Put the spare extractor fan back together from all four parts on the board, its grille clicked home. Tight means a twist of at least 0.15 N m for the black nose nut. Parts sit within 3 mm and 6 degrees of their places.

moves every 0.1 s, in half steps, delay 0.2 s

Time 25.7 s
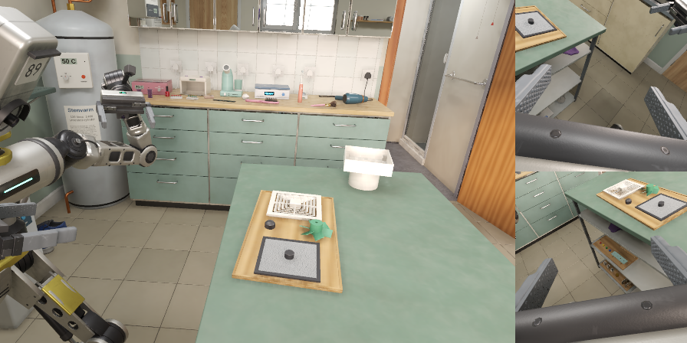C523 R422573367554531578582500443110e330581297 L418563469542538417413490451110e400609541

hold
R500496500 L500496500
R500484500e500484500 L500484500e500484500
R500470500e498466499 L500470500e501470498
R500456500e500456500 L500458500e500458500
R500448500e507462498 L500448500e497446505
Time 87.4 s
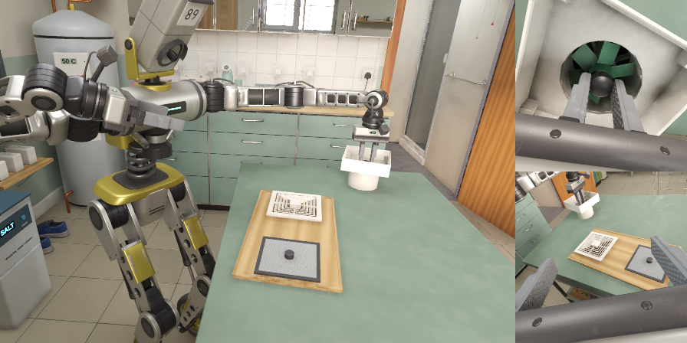C523 R460544418584531544547500411110e346551399 L596605523500600498401500512025e535557562

L500524500502550501500
L500524500501540502500
L499522502
hold
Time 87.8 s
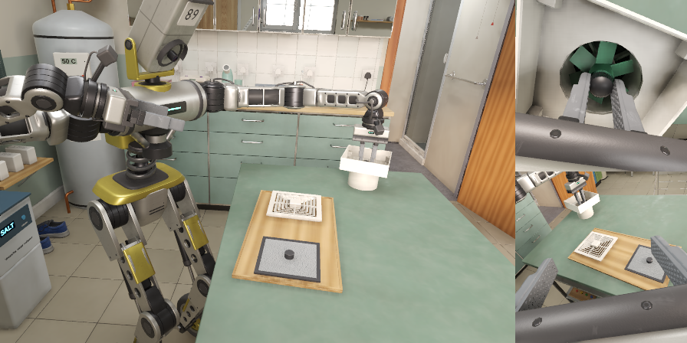C523 R460544418584531544547500411110e346551399 L596605523500600499406501534025e535557562

hold
L499510502
L499500504502500501513
L499498504
L499496502500500500500
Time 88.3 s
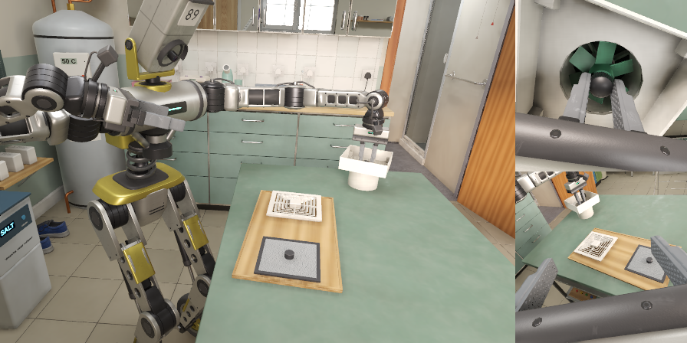C523 R460544418584531544547500411110e346551399 L596605523500600499406500535037e535557562

L501498498
L501500498500492500500
L501500498500454500500
L500498500499412502500
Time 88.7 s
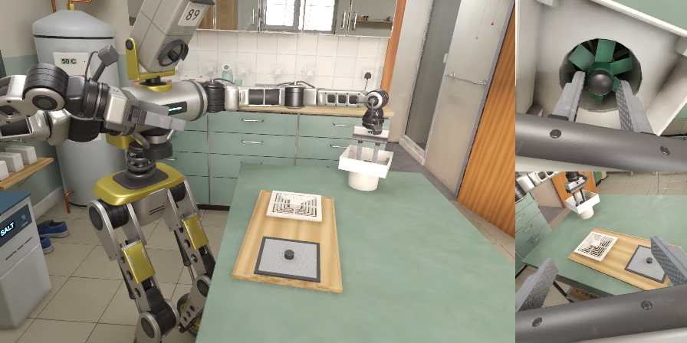C523 R460544418584531544547500411110e346551399 L596605523500600499406500533038e535557562

L500498500499392502500
L500500500500396500500
L500500500500434500500
L500500500500476500500
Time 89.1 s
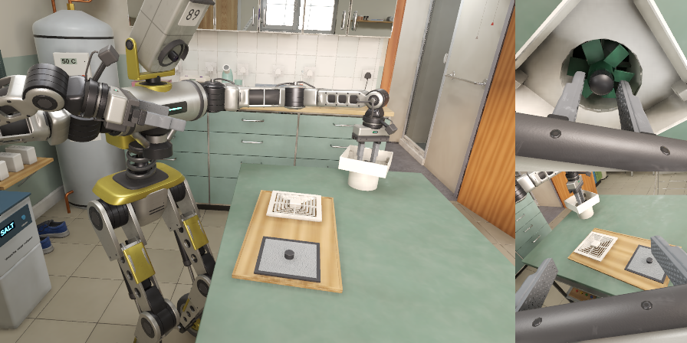C523 R460544418584531544547500411110e346551399 L596604523500600499407499465038e535557562

L500500500500496500500
hold
L500498500
L500482500
L499462498
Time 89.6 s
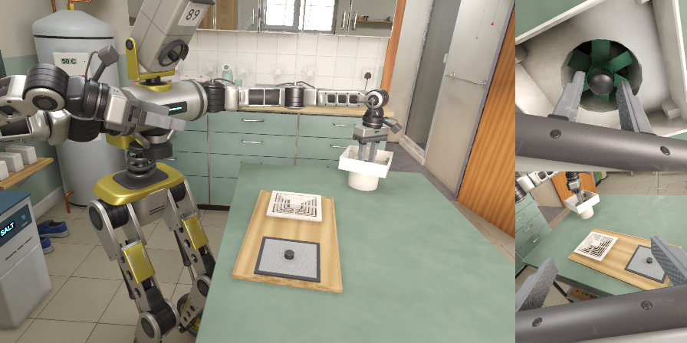C523 R460544418584531544547500411110e346551399 L596604523500600499411499454038e535557562

L487442480494502498500
L471434459489504495500
L456440441487506494500e493482517
L443456427486506496500e497488510
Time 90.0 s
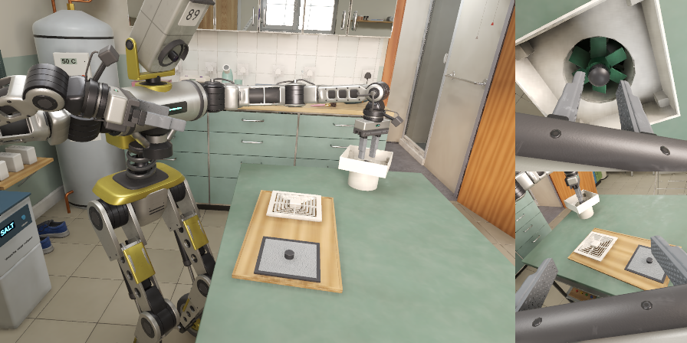C523 R460544418584531544547500411110e346551399 L594595520501600496411499455038e535554563

L437470417486506496500e499496504
L436480413486504496508
L434488412485504496500
L434494412485506496500
